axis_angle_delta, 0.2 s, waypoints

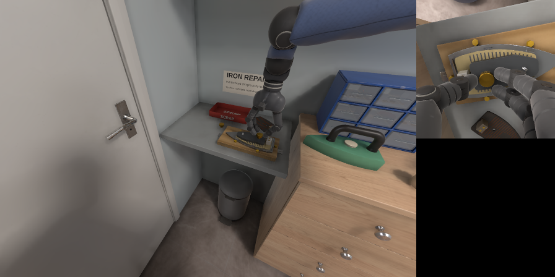R 689 -43 939, 0 0 -100, 40 92 0, 23, tips 0 -24 176, 15 22 178, -15 21 178. Base. Camera 138 21 1301, 75 23 -62, 28 -96 0

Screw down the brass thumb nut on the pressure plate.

position: 0.2 -0.1 0.0; rotation: 0.00 0.00 1.00 24.5; gripper: 2.5; thumb: 0.0 0.0 0.0; index: 0.0 0.1 0.0; middle: 0.0 0.3 0.0
base: 0.0 0.0 0.0
